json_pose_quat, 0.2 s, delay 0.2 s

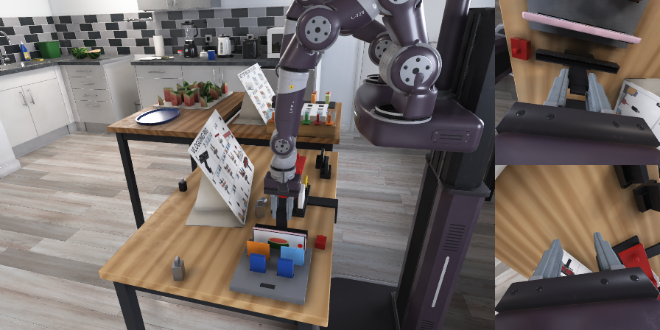R 408 -276 181, 0 1 -100, -92 40 0, 52. L 330 217 85, 0 0 -100, 100 0 0, 31. Base. Camera 205 971 607, 26 -86 -43, -96 -27 -3
{"right": {"position": [0.408, -0.276, 0.181], "rotation": [0.003, -0.546, 0.838, 0.003], "gripper": 0.052}, "left": {"position": [0.330, 0.217, 0.085], "rotation": [0.000, 0.706, 0.708, 0.002], "gripper": 0.031}, "base": [0.000, 0.000, 0.000]}

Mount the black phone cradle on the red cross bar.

{"left": {"position": [0.332, 0.216, 0.088], "rotation": [0.001, 0.707, 0.707, 0.002], "gripper": 0.001}}
